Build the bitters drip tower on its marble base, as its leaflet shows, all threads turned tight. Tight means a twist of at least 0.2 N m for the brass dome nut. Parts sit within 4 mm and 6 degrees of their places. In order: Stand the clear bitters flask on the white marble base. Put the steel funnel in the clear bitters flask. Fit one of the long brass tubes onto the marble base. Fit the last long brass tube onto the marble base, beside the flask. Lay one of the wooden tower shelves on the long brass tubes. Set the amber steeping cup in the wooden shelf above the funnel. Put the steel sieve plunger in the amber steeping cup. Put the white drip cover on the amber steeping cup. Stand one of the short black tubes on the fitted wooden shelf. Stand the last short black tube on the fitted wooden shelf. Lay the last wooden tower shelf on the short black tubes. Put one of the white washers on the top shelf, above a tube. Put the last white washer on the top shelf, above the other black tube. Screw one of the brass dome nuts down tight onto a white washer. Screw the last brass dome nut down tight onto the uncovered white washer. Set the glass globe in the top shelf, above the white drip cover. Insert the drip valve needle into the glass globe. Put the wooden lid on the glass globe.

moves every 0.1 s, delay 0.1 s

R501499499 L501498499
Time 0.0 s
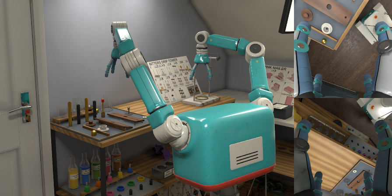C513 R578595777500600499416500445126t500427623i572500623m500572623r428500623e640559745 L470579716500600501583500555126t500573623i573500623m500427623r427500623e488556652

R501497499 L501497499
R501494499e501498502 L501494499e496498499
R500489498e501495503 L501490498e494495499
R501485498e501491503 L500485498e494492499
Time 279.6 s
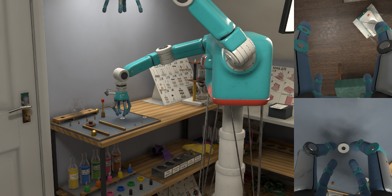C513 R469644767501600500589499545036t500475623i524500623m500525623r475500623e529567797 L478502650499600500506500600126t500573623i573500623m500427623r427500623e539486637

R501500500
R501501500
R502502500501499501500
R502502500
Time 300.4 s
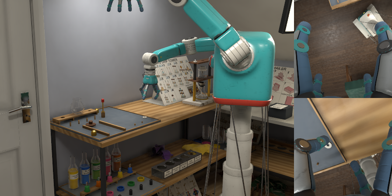C513 R507626784501600500591499459052t500462623i594500610m500528624r404500608e568557823 L479502675499600501526500597126t500573623i573500623m500427623r427500623e536486650

R488511479501508500500t500504500m500497499
R490514481501508500500t500503499i501500499m500491498r501500502
R491517484500507500500t500505500i502500498m500499500r499500500
R493521488500507500500t500504499m500496499r500500501
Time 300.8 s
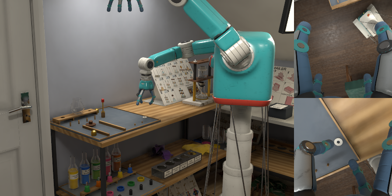C513 R502632776501600501586499449038t500470623i594500611m500522622r404500609e561561814 L479502675499600501526500597126t500573623i573500623m500427623r427500623e536486650

R496524491500507501500t500500501m500503501
R498521495500505501500t500502500i503500497
R500515499500503500500
R501508499r499500499
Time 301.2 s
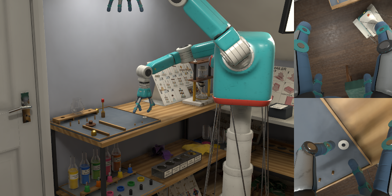C513 R500642773501600500581500442036t500474623i594500611m500524623r404500609e559567808 L479502675499600501526500597126t500573623i573500623m500427623r427500623e536486650

R501502500
hold
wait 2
R501500500
R501501500
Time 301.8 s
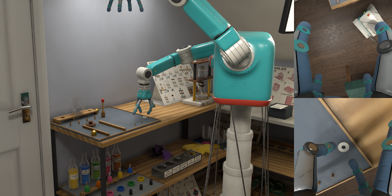C513 R500644773501600500581499442035t500475623i594500611m500524623r404500608e559569807 L479502675499600501526500597126t500573623i573500623m500427623r427500623e536486650

R501502499
R502502499500500501500
R502503500
R502503501
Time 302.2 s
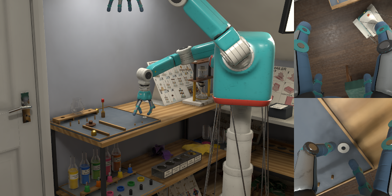C513 R500645773500600500581500442035t500475623i594500611m500524623r404500608e559569807 L479502675499600501526500597126t500573623i573500623m500427623r427500623e536486650

R501502500
R501502500
R501503500
R501503500
